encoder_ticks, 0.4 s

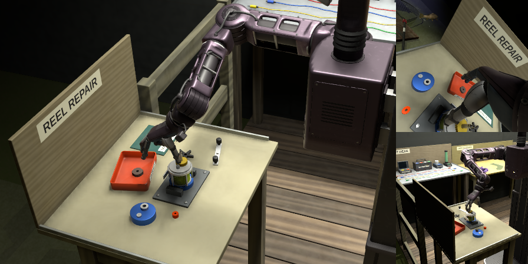R joints 93 12 -114 104 48 -70 102, 495 61 146, -1 0 -100, 100 8 -1, 81, tips 13 -9 104, 20 88 105, 6 88 105, -8 33 55, -18 33 50. Torso joints 752. Base. Camera -99 1067 1075, 35 -73 -59, -92 -39 -6
3109,2183,753,3227,2595,1256,3209,81,13,-9,104,20,88,105,6,88,105,-8,33,55,-18,33,50,752,0,0,2048

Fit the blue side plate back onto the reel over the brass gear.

3039,2016,783,2994,2614,1254,3178,81,13,-9,104,20,88,105,6,88,105,-8,34,56,-17,33,49,753,0,0,2048
